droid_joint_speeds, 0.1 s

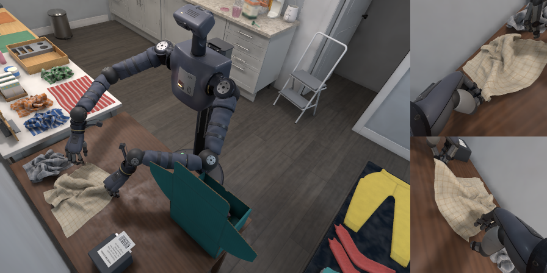R joints 64 30 -72 68 72 -50 -4, 669 -127 59, -3 3 -100, 79 62 0, 38, tips 14 21 125, 24 73 129, 2 74 127, -14 74 123, -30 74 111. L joints 49 27 -51 83 34 -67 33, 650 132 62, -1 -5 -100, -99 17 0, 0, tips 15 -42 121, 21 -48 125, 5 -41 122, -12 -47 122, -28 -49 109. Torso joints 705. Base. Camera 868 768 1057, -55 -44 -71, -70 71 11

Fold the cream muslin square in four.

[0.00, -0.10, 0.00, -0.15, 0.01, 0.02, -0.06, 0.35, 0.000, 0.000, 0.000, 0.000, 0.000, 0.000, 0.010, 0.021, -0.013, 0.007, 0.018, -0.004, 0.000, 0.029, -0.008, 0.00, 0.00, 0.00, -0.01, 0.00, 0.00, 0.00, 1.00, 0.000, 0.000, 0.000, 0.000, 0.000, 0.000, 0.000, 0.000, 0.000, 0.000, 0.000, 0.000, 0.000, 0.000, 0.000, 0.000, 0.000, 0.000, 0.00]
